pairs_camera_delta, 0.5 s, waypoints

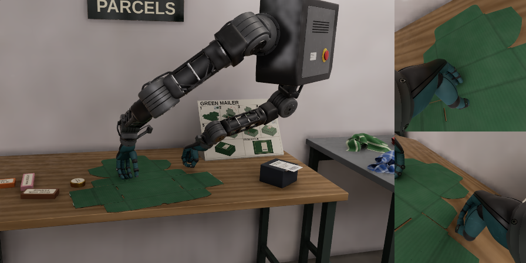R -44 158 1695, -24 96 14, -59 -26 76, 0, tips 18 38 106, 19 52 108, 6 43 74, -10 40 66. L -264 176 1568, 23 97 -8, 58 -20 -79, 46, tips 15 -13 124, 21 -73 125, 4 -76 124, -12 -81 121. Base. Camera 597, 3 -97 -25

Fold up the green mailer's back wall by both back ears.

R: position x=+1 y=+7 z=+3 rotation rx=+0.0 ry=+0.0 rz=-0.1 thumb thumb_x=+0 thumb_y=+2 thumb_z=-1 index index_x=+0 index_y=-3 index_z=-2 middle middle_x=+0 middle_y=+0 middle_z=-2 ring ring_x=+0 ring_y=+0 ring_z=-3 | L: position x=+4 y=+13 z=-2 rotation rx=-1.0 ry=-0.4 rz=-0.7 grip=+27 thumb thumb_x=+0 thumb_y=+0 thumb_z=+0 index index_x=+0 index_y=-33 index_z=-2 middle middle_x=+0 middle_y=-21 middle_z=+2 ring ring_x=-1 ring_y=-4 ring_z=+0 | base forward=+0 left=+0 turn_left=+0.0
